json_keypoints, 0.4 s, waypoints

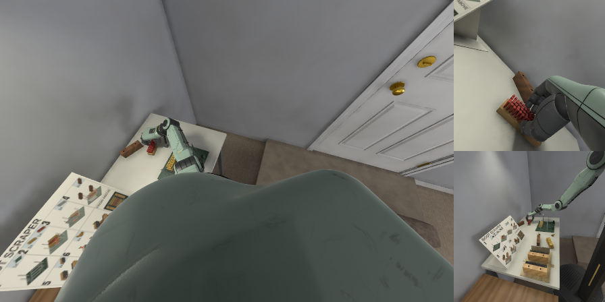R 762 93 44, 20 19 -96, 55 79 28, 29, tips 20 34 148, 27 83 150, 5 81 149, -16 79 145. Base. Camera 83 -35 890, 39 -25 -89, -55 -83 0
{"arm": {"points": [737.4, 69.2, 159.4, 748.1, 73.0, 37.4, 775.3, 112.0, 51.0], "thumb": [20.2, 33.6, 148.0], "index": [26.7, 82.9, 149.8], "middle": [5.4, 81.3, 149.3], "ring": [-16.4, 78.5, 145.3]}, "base": [0.0, 0.0, 0.000]}

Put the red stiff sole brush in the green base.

{"arm": {"points": [736.6, 69.1, 164.9, 751.3, 78.9, 45.0, 770.3, 106.0, 54.5], "thumb": [22.8, 65.9, 135.8], "index": [26.8, 62.8, 143.8], "middle": [5.4, 71.3, 146.3], "ring": [-15.8, 74.0, 144.5]}}
